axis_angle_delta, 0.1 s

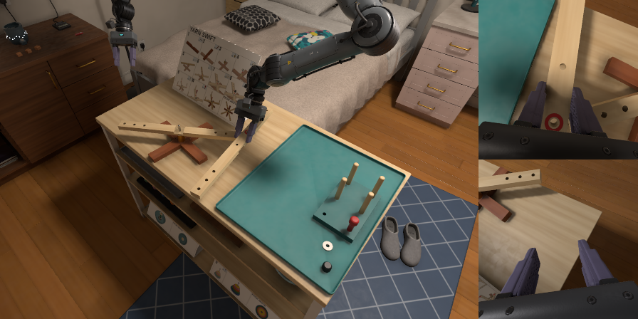R 386 -362 185, 49 37 -79, 60 -80 0, 56. L 356 258 115, 49 8 -87, 15 -99 0, 35. Base. Camera 948 739 825, -52 -44 -74, -64 76 0

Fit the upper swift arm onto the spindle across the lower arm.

right position: 0.0 0.0 0.0
left position: 1.9 -4.1 1.1; rotation: 0.00 0.00 1.00 4.5; gripper: 2.5
base: 0.0 0.0 0.0
